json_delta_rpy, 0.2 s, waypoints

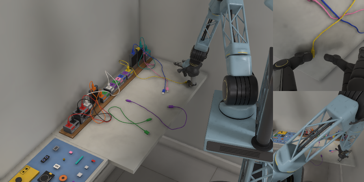R 372 -564 841, 24 -31 -92, 55 -73 39, 32, tips 0 -29 158, 30 125 157, 0 26 160, -30 125 157. Base. Camera 116 1435 2290, 22 -76 -61, -96 -27 -2

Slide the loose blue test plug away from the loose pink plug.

{"arm": {"position": {"x": 3.1, "y": -3.2, "z": -0.7}, "thumb": {"thumb_x": 0.0, "thumb_y": 0.1, "thumb_z": 0.1}, "index": {"index_x": 0.0, "index_y": -0.7, "index_z": 0.6}, "middle": {"middle_x": 0.0, "middle_y": 0.1, "middle_z": -0.1}, "ring": {"ring_x": 0.0, "ring_y": -0.5, "ring_z": -0.3}}, "base": {"forward": 0.1, "left": 0.0, "turn_left": 0.0}}
